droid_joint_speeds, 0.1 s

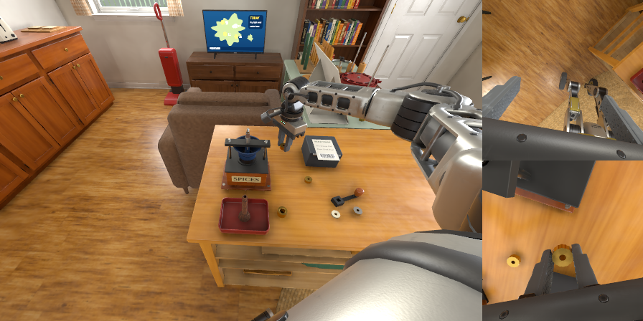R joints 69 57 -79 73 -99 80 -76, 498 -403 105, 1 0 -100, 100 4 1, 26. L joints -25 136 38 94 131 -90 30, 417 288 426, 0 0 -100, 0 -100 0, 110. Torso joints 452. Base. Head -27 46. Camera 112 -36 547, 62 -31 -72, -45 -89 0

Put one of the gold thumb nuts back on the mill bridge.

[0.50, 0.12, 0.15, 0.18, 0.14, 0.64, -1.57, 0.81, 0.00, 0.00, 0.00, 0.00, 0.00, 0.00, 0.00, 0.00, 0.000, 0.000, 0.000, 0.00, 0.00, 0.00]
